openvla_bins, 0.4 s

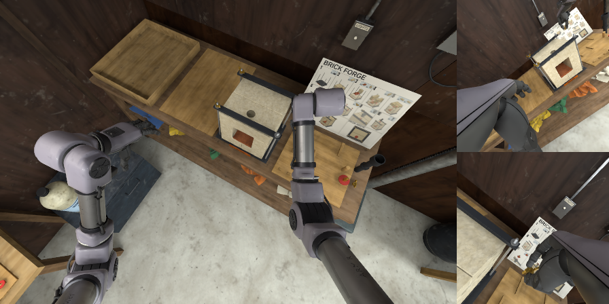R 309 -161 751, 1 34 94, 47 -83 29, 3, tips 14 34 124, 21 58 125, 5 45 63, -12 43 56, -28 40 51. L -271 -7 619, -1 36 93, -50 81 -32, 96, tips 15 25 117, 27 -118 116, 5 -119 117, -17 -119 114, -42 -113 95. Base. Head 0 68. Camera 934, 0 -37 -93

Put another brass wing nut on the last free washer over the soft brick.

117 82 127 128 143 163 0 128 128 128 128 128 128 128 128 128 128 128 128 128 128 128 128 128 128 128 128 128 255 128 128 128 128 128 128 128 128 128 128 128 128 128 128 128 128 128 128 128 128
